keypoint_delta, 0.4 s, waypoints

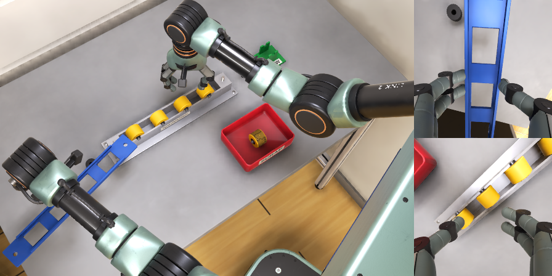R -19 1020 631, 0 100 0, -100 0 7, 52, tips 0 -35 146, 12 34 147, -12 34 147. L -273 1013 326, 3 100 4, 77 0 -64, 41, tips 0 29 144, 12 -29 146, -12 -29 146. Base. Camera 1127, 3 90 43, 100 -3 0

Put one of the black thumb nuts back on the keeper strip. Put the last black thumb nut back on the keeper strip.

R500500500495500500504500499t500501499i500501500m500500500 L500500500488499509512499490t500461482i500535485m500535486 B502488426
